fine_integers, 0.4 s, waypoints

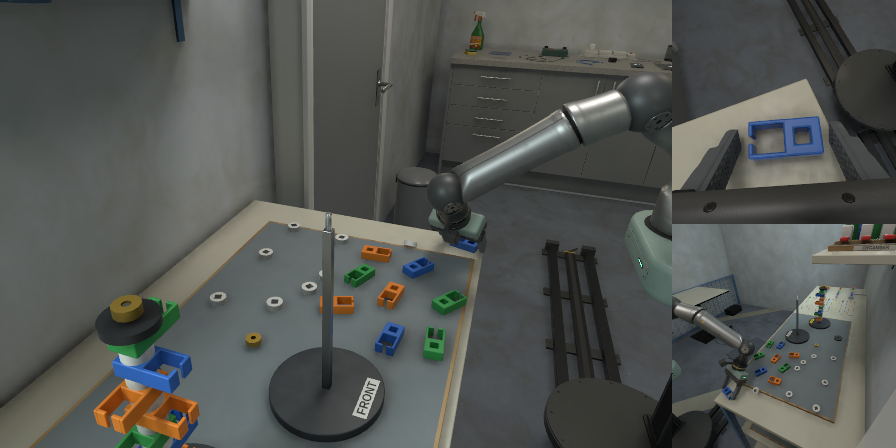R 524 186 17, -20 -61 -77, -95 31 0, 78. Base. Camera 504 1207 566, 28 -84 -46, -95 -32 2
52439,18635,1706,14888,-20407,5367,7800,0,0,0

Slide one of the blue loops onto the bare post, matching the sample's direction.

52435,18640,1725,14898,-20407,5361,2389,0,0,0
